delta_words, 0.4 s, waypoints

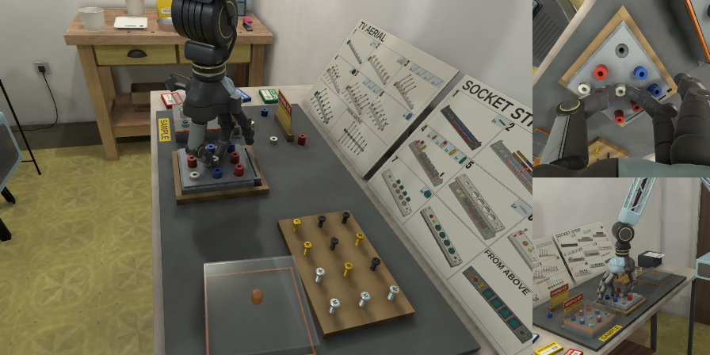R -82 410 598, 2 100 5, 50 -5 87, 15, tips 0 -22 176, 30 95 176, 0 17 178, -30 95 176. Camera 483, 5 61 79, 100 -7 0

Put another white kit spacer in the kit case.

R down 1 open 3t500498500i500500500m500502500r500500500
